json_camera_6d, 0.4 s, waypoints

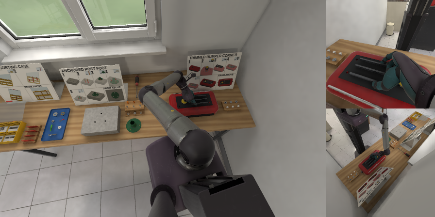R 244 -66 1018, 59 32 75, 10 88 -46, 43, tips 15 6 124, 16 85 125, 6 44 63, -10 43 56, -22 42 51. Base. Camera 956, 0 -47 -88
{"arm": {"position": [0.244, -0.066, 1.018], "rotation": [0.805, -0.341, -0.486, 0.099, 0.884, -0.457], "gripper": 0.043, "thumb": [0.015, 0.006, 0.124], "index": [0.016, 0.085, 0.125], "middle": [0.006, 0.044, 0.063], "ring": [-0.010, 0.043, 0.056], "little": [-0.022, 0.042, 0.051]}, "base": [0.000, 0.000, 0.000]}

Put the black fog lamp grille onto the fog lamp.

{"arm": {"position": [0.244, -0.064, 1.021], "rotation": [0.805, -0.341, -0.485, 0.100, 0.884, -0.456], "gripper": 0.028, "thumb": [0.015, 0.015, 0.124], "index": [0.016, 0.076, 0.125], "middle": [0.006, 0.045, 0.063], "ring": [-0.011, 0.042, 0.056], "little": [-0.021, 0.041, 0.052]}, "base": [0.001, 0.000, 0.000]}
